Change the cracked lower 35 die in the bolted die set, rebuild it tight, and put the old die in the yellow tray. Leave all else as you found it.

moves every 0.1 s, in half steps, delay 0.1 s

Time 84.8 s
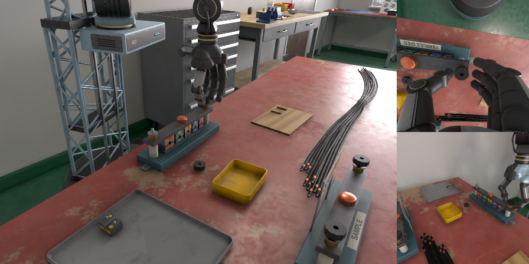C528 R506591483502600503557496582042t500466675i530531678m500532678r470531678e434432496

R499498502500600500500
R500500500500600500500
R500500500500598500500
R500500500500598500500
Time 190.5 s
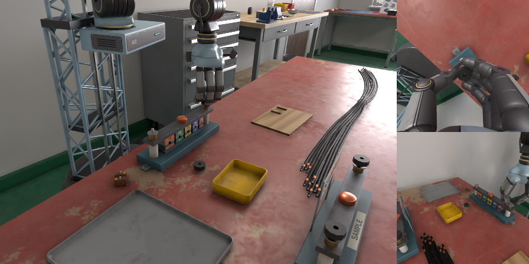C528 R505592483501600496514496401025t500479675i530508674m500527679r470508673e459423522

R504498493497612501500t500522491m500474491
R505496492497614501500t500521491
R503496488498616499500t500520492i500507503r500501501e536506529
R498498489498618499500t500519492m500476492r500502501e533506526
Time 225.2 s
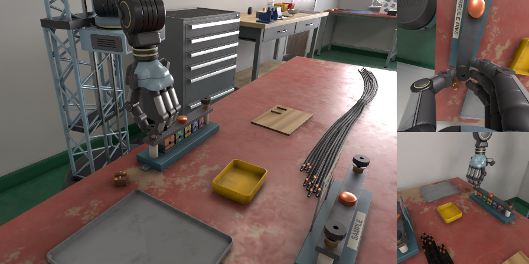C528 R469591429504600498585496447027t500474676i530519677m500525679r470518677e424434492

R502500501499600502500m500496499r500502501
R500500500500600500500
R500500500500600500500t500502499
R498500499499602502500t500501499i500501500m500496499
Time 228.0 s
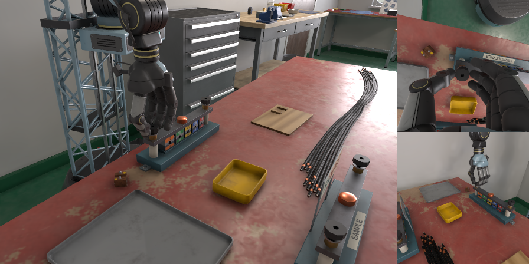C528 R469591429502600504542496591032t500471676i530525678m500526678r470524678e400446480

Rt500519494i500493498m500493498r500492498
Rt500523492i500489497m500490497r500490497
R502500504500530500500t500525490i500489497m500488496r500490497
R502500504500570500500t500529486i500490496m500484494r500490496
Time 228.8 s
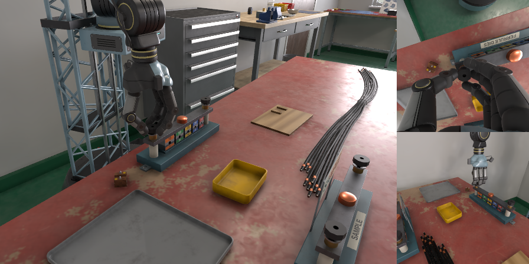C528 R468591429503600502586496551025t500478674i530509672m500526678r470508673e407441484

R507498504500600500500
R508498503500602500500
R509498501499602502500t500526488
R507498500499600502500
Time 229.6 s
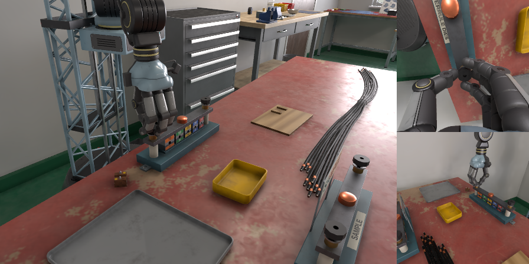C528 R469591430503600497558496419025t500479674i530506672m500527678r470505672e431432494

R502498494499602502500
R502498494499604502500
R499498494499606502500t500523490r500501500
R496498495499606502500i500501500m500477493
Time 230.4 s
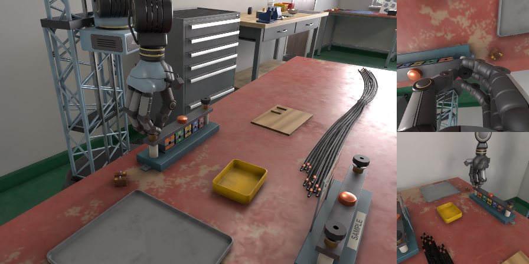C528 R469591431496600498422496438024t500479674i530506672m500527679r470507673e455433503

R493498493499610502500r500501500
R491496492497610501500
R488496492497610501500t500519491m500484495
R484496495499610502500t500508497i500504501m500493498e542516509
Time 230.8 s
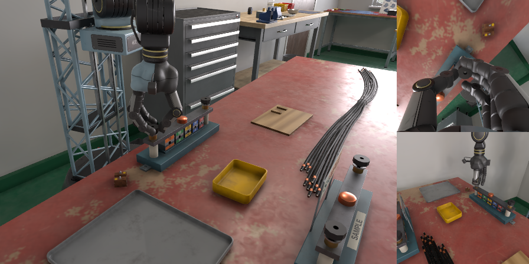C528 R471591430496600501401496510025t500480674i530503671m500528679r470508673e466436506

R483498496499610502500t500500501i500502501m500499500e539518509
R484498499498582503500t500500501m500501500e531514508
R486498500499540502500t500501499i500505502r500501500e514506504
Rt500504498i500504501e503504499
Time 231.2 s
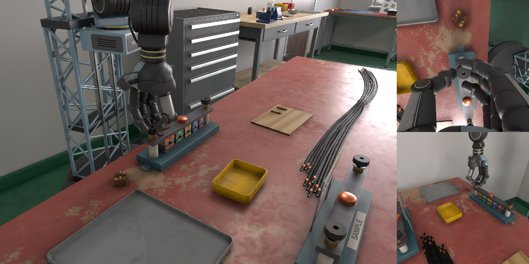C528 R471591430497600504431496572030t500474676i530503671m500527679r470508673e474440508

hold
Rt500507497m500499500r500501500
Rt500504497i500504500m500503500r500504500
Rt500499498i500516504m500506500r500516503
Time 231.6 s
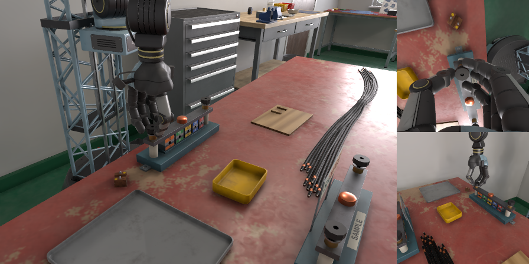C528 R469591429498600504435496576033t500471676i530507672m500528679r470509673e474440508

Rt500496499i500521505r500519504
Rt500495500i500519505m500503500r500517504
Rt500496500i500512503m500499499
Rr500505501
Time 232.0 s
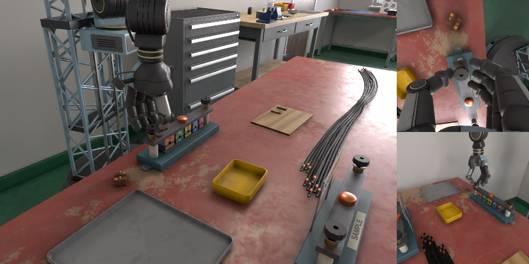C528 R469591429497600504435495576042t500468675i530525677m500533679r470526677e474440508

R500490500t500495501i500506501m500502500r500506501
R498476499t500497501i500505500m500503500
R490464489500508500500t500498501
R476454470500520500500m500501500
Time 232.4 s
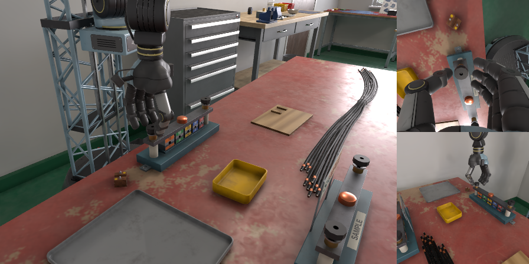C528 R469589429497600504435496576047t500464675i530532678m500533678r470533678e474439509

R460466445500534500500
R441488426500550500500
R438526419500552500500
R444564428500546500500
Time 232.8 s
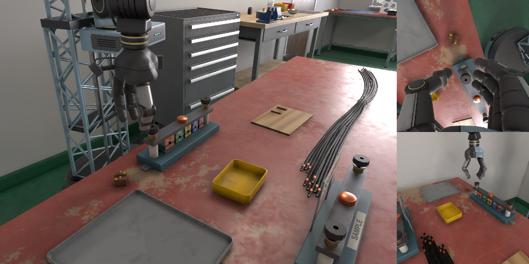C528 R461582418498600504456496590048t500463676i530534678m500535678r470534678e472441505

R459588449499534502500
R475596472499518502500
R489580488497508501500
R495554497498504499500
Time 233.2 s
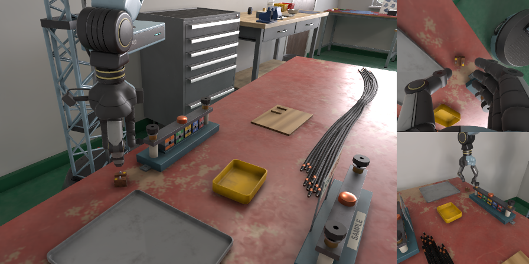C528 R452599406499600505481494598048t500463676i530534678m500534678r470534678e473457490

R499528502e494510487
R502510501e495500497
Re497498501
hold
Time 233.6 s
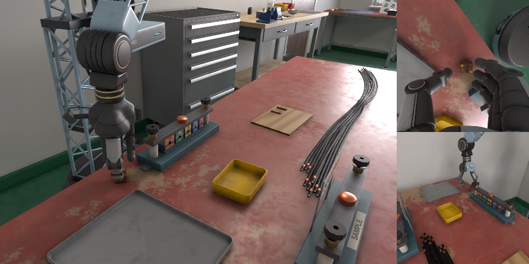C528 R451606406499600505483495598048t500463676i530534678m500534678r470534678e473461486

hold
R498500503
R497500515500496500500
R496500528500490500500
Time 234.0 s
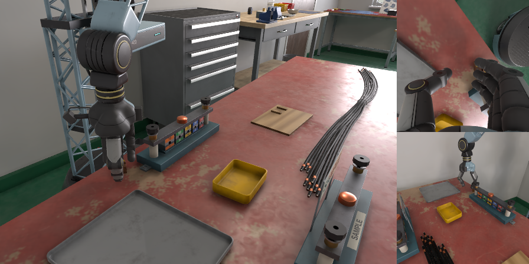C528 R451607406499600505483495598048t500463676i530534678m500534678r470534678e473461487

R496500536499488502500
R494502534499490502500
R497502522500494500500
hold
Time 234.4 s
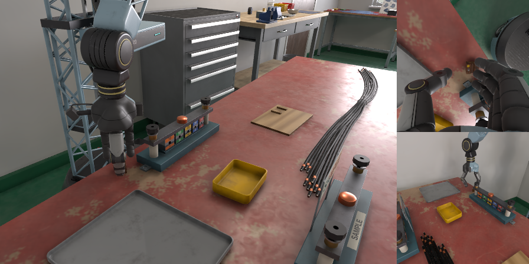C528 R450607413498600504475496597048t500463676i530534678m500534678r470534678e472457489

hold
hold
hold
R500490500500488500500
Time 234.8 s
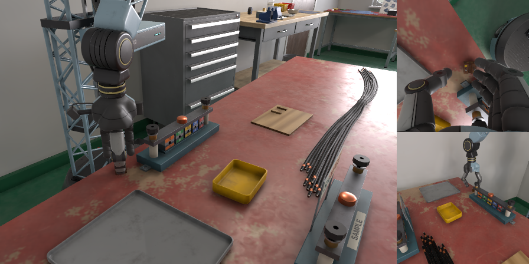C528 R450607414499600504474496597048t500463676i530534678m500534678r470534678e472456490

R500482500500470500500
R499472504500442500500
R500466507501416498500
R499462504501402498500
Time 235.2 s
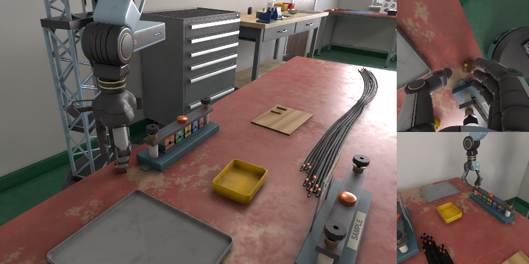C528 R450604414498600504452496588048t500463676i530534678m500534678r470534678e469453491

R498466503500400500500
R498472506502398501500
R500474507502398501500
R498476506501398498500e442464505
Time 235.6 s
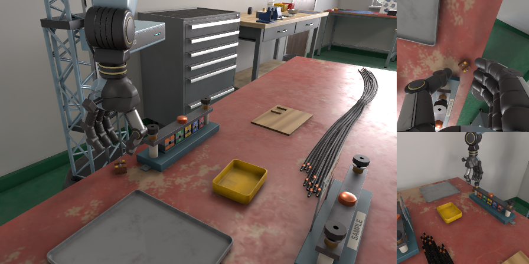C528 R449596415496600501405496531048t500463676i530534678m500534678r470534678e460444494

R498478506501398498500e437466504
R498482506500400500500e440474504
R501488506500400500500e442478501
R498492506503398499500
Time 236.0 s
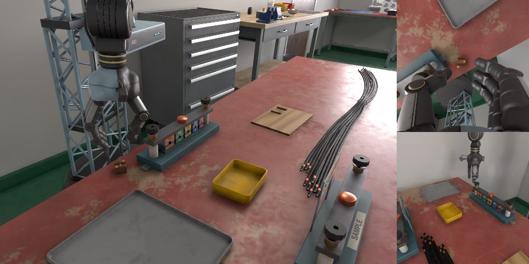C528 R449592416496600498411495455048t500463676i530534678m500534678r470534678e447437495

R497498508503398499500
R498510506501398498500
R498522506500398500500
R498540506500408500500
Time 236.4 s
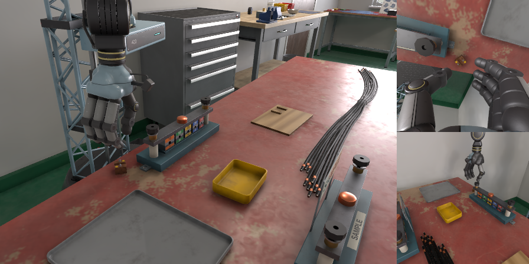C528 R449592418498600496468496405048t500463676i530534678m500534678r470534678e435434493

R499560504501428498500
R499564504501452498500
R500550500500474500500
R501528503500490500500
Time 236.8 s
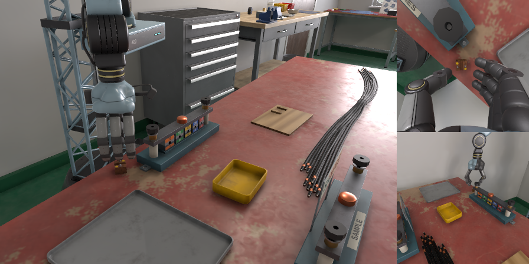C528 R448603418501600496524496403048t500463676i530534678m500534678r470534678e427440485

R499512502
hold
R500498500
hold
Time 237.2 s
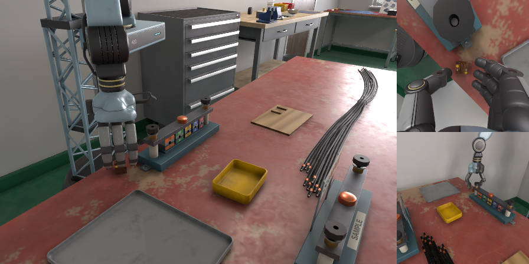C528 R448607419501600496528496404048t500463676i530534678m500534678r470534678e427443483

hold
hold
R499514502
R499530502t500502500i500499500m500498500r500498500
R497538501t500505500i500495500m500495500r500494500
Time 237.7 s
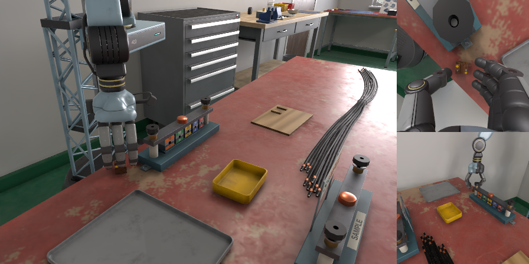C528 R448608419501600496528496404048t500463676i530534678m500534678r470534678e427443483

R497534501t500509500i500492500m500491500r500491500
R499518502498500499500t500511500i500489500m500489500r500489500
R500506500t500503500i500499500m500498500r500498500
Rt500513496i500494498m500493498r500493498
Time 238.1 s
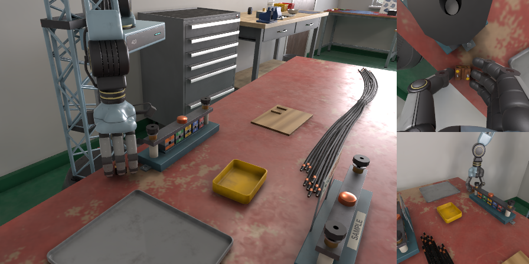C528 R448614419501600496528496404034t500470676i530527678m500527678r470527678e428447479

Rt500524490i500489496m500488495r500489495
Rt500531486i500484495m500482494r500484494
Rt500527488m500480493
R500496500t500522491i500492498m500473492r500492498
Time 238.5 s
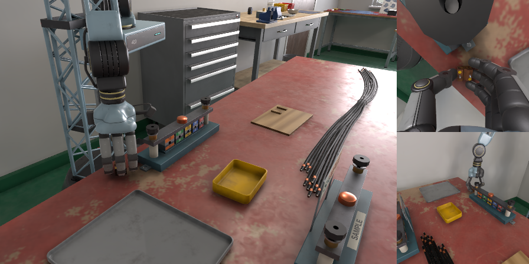C528 R448615419501600495528495404028t500479673i530517675m500530678r470516674e428447479

R500486500t500517493m500470491r500496500
R502468501t500514495i500499501m500474493r500499501e487480516
R510436499500504500500t500511497i500502502m500475494r500502502
R519408496500508500500t500508498i500504502m500477494r500503502
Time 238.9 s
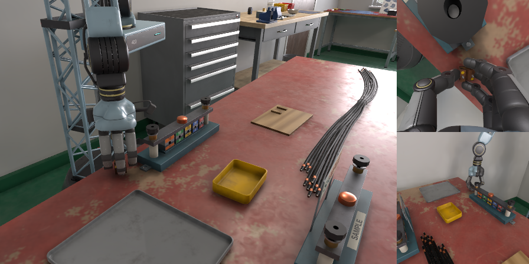C528 R448612419501600496528495404028t500483673i530510673m500534680r470508673e427445481

R542394491500512500500t500506499i500504502m500479495r500504502
R561394487500518500500t500503499i500505502m500482495r500505502
R583408483502526501500t500501500i500506502m500484496r500506502
R600424482502532501500t500500499i500506502m500486497r500506502
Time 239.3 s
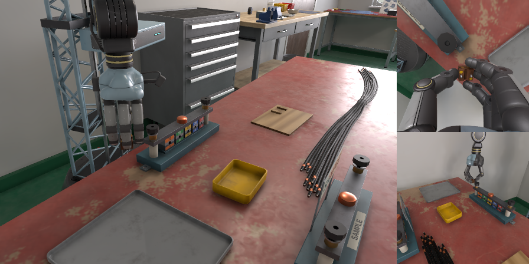C528 R456590417501600495519495402029t500479675i530514675m500531680r470512675e430434492

R614444479500536500500t500500499i500505501m500488497r500505501
R618462477500538500500t500502499m500490497e569516507
R623480476500538500500t500505499i500501500m500488496r500501500e574530496
R626496475500540500500t500510497i500498499m500487496r500498499e580538490
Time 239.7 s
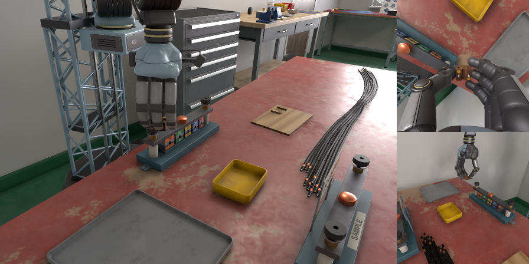C528 R480577413500600496492496400030t500474676i530520677m500527679r470518677e444434497

R625512477498540499500t500514496i500496499m500486496r500496499e585548486
R621528479498538499500t500514495e585560484
R612550478497536501500e582572480
R601568480497532501500t500511497m500486496
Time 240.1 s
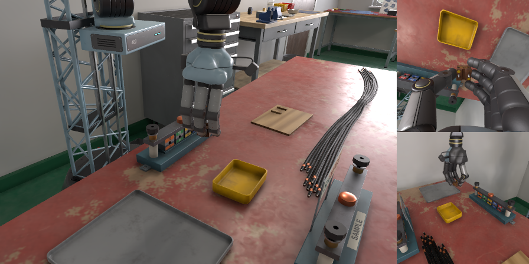C528 R507579408499600497463497407029t500476676i530517676m500527679r470515676e463445494

R576582485498524499500t500509497m500487496
R549584491498516499500t500507498i500501500r500501500
R525566495498508499500t500506498m500488496
R510542499t500505499i500502501r500502501
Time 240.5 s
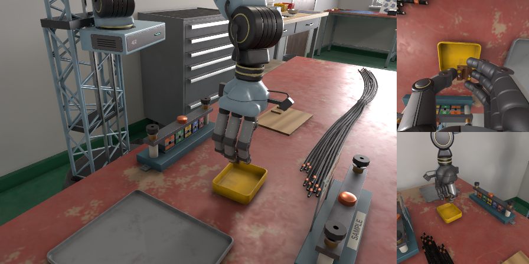C528 R525596405497600497446496416029t500476676i530516676m500528679r470515676e477462489

R500518500r500502501
Rm500486496
R500498500m500489497
Ri500501500
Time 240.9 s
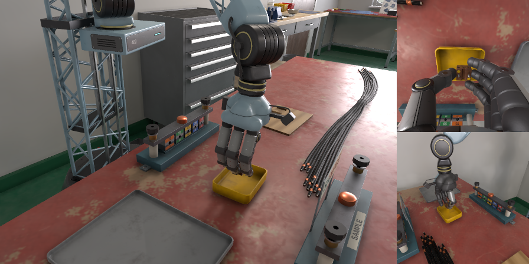C528 R526602405497600497445496417029t500475676i530518677m500527679r470516677e479466487

Rt500506498m500490497r500501500
Rt500505498
Ri500501500
Rm500489497
R500500500t500508498i500499500m500488497r500499500
R500510500t500509497m500487496
R499524502t500510497
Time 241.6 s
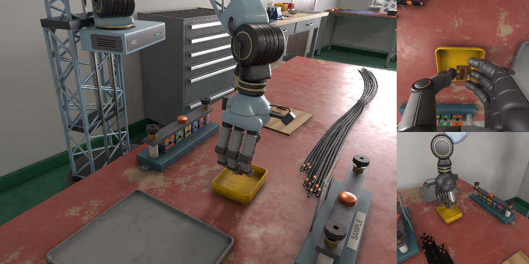C528 R526602405498600497445496417029t500474676i530519677m500527679r470517677e479466487

R501536503r500499500
R503544502498498499500t500507498m500491498
R502540501t500502499m500497499
R501530503t500499500m500499500r500501500
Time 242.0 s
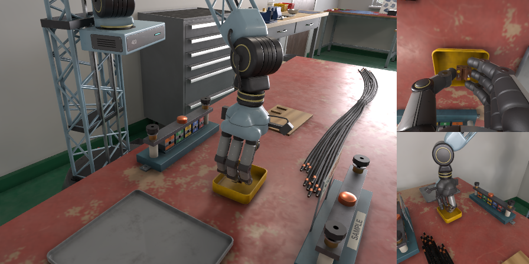C528 R527609405498600496446496416029t500475676i530518677m500527679r470516677e480470486

R502516501i500501500m500500499
Rt500499500i500502500m500500499r500502500
R500502500t500499500m500501500r500502500
Rt500496500i500504500m500503500r500504500
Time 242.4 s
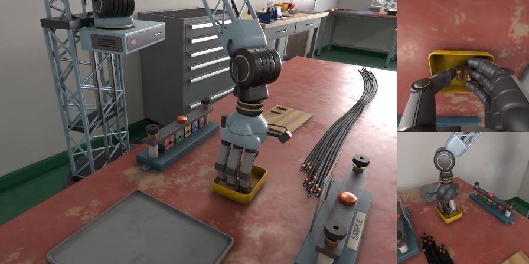C528 R527614405498600496446495416032t500473676i530519677m500529679r470517677e481472485

Rt500492500i500509501m500506500r500510501
Rt500489500i500511501m500506499r500512501
Rt500495500i500503501m500498500r500505501
Rt500494500i500503501m500499500r500504501
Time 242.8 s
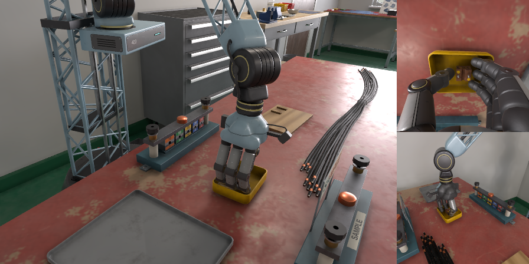C528 R527614405498600496446496416043t500467676i530528678m500534678r470527678e481473485

Rt500493500i500505500m500501500r500505500
Rt500492500r500506500
Rt500493500m500502500
hold
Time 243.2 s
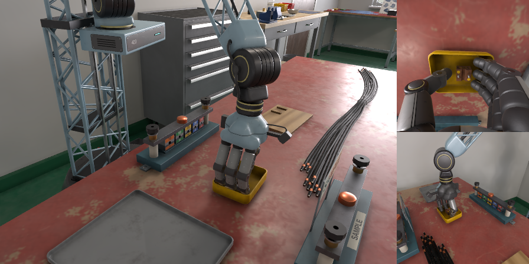C528 R527614405498600496446496416049t500462676i530532678m500534679r470532678e481473485

Ri500501500
R500492500t500499500
R500480500
R499456502t500503500
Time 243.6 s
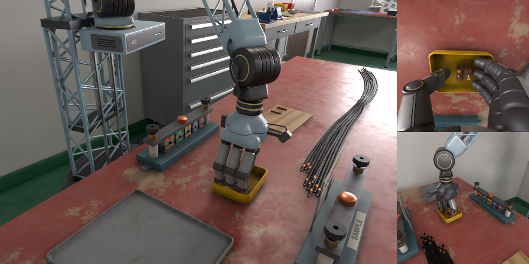C528 R527613405498600496446496416052t500459676i530533678m500534679r470533678e481472485

R498436503t500501500i500504500m500503499r500503500
R489420510t500498500i500507500m500506499r500507500
R476412515t500493500i500510500m500509499r500510500
R468410520t500492500i500509500m500509500r500510500
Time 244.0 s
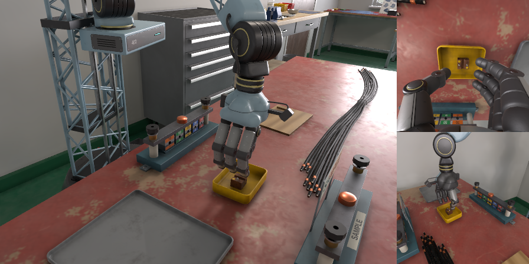C528 R525598406498600496446495416055t500460676i530538678m500538678r470537678e479463489

R469418522e465436527
R476440518
R483462511i500502500
R492482505m500501500
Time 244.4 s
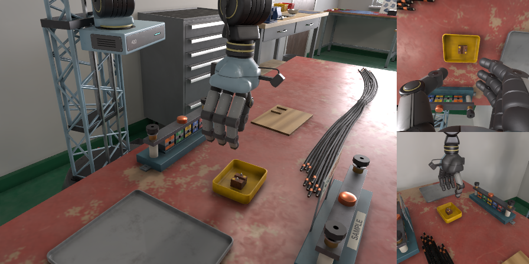C528 R519582411498600495446495416069t500453676i530545678m500545678r470545678e472449495

R497492501
hold
hold
hold
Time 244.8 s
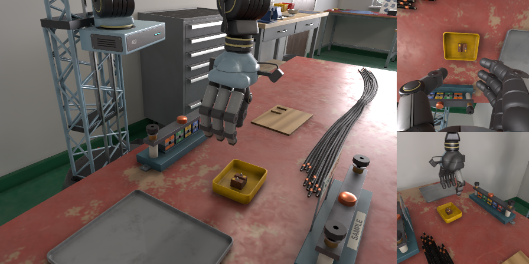C528 R518581411498600496446495416069t500453676i530545678m500545678r470545678e471448496

hold
hold
hold
hold
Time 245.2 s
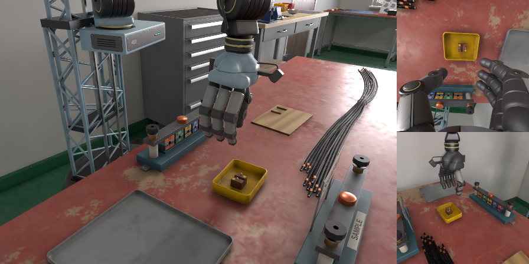C528 R518581411498600496446495416069t500453676i530545678m500545678r470545678e471448496

hold
hold
hold
hold
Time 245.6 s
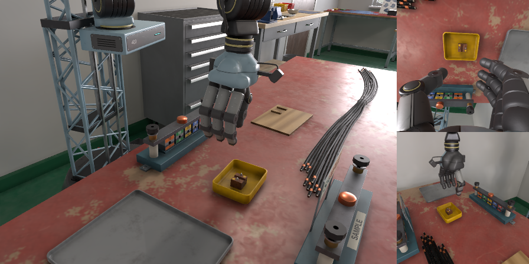C528 R518581411498600496446495416069t500453676i530545678m500545678r470545678e471448496

done
